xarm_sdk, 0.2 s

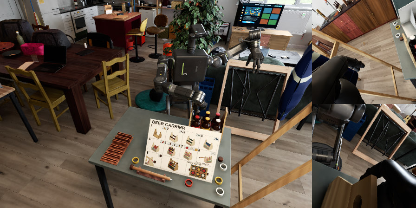R 456 -9 171, 1 0 -100, -83 55 -1, 20, tips 15 25 125, 24 60 126, 6 62 126, -11 42 56, -22 42 51. L 338 357 459, 0 0 -100, -100 0 0, 96, tips 15 12 123, 24 -105 124, 6 -106 125, -10 -40 66, -21 -39 60. Base. Camera 1476 -379 993, -81 5 -59, 6 100 1
right.set_servo_cartesian([455.6, -8.6, 170.7, -179.7, 0.1, -123.4])
right.set_gripper_position(181)
right.move_thumb(14.5, 25.5, 124.7)
right.move_index(24.1, 60.0, 125.7)
right.move_middle(5.8, 61.8, 125.6)
right.move_ring(-10.5, 42.4, 56.1)
right.move_little(-21.9, 41.8, 51.2)
left.set_servo_cartesian([337.7, 356.8, 459.4, -180.0, 0.0, -89.9])
left.set_gripper_position(850)
left.move_thumb(15.1, 12.3, 123.0)
left.move_index(23.9, -105.4, 124.4)
left.move_middle(6.1, -106.2, 125.3)
left.move_ring(-9.7, -40.4, 66.4)
left.move_little(-21.3, -38.8, 60.0)
base.move(0.0, 0.0, 0.0)

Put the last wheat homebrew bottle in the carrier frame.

right.set_servo_cartesian([455.6, -9.0, 169.3, -179.7, 0.0, -123.4])
right.set_gripper_position(207)
right.move_thumb(14.6, 24.3, 124.6)
right.move_index(24.1, 62.0, 125.7)
right.move_middle(5.8, 63.8, 125.6)
right.move_ring(-10.7, 42.6, 55.7)
right.move_little(-21.4, 41.8, 51.2)
left.set_servo_cartesian([337.8, 356.7, 459.3, -180.0, 0.1, -89.9])
left.move_thumb(15.0, 12.0, 123.1)
left.move_index(23.1, -105.7, 124.2)
left.move_ring(-9.6, -40.6, 66.3)
left.move_little(-21.4, -39.5, 59.4)
base.move(0.2, -0.1, 0.0)
